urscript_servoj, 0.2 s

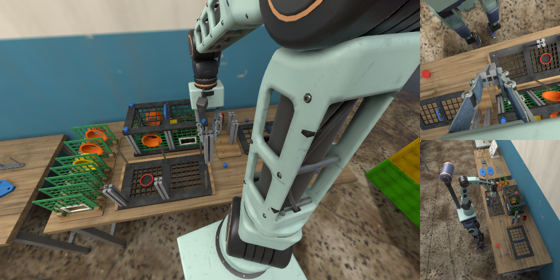R joints 32 4 29 118 -1 68 9, 355 -17 385, -16 3 -99, 18 98 -1, 31. Torso joints 445. Base. Head -20 50. Camera -8 109 817, 60 -22 -77, -34 -94 0
servoj([0.5533, 0.0727, 0.5083, 2.0652, -0.0183, 1.1785, 0.1496])
rq_move(197)
set_torso([0.445])
set_base([0.000, 0.000, 0.0000])
set_head([-0.3487, 0.8742])

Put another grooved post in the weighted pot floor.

servoj([0.5379, -0.0078, 0.5201, 2.1435, 0.0347, 1.1797, 0.1503])
rq_move(223)
set_base([0.000, 0.000, -0.0002])
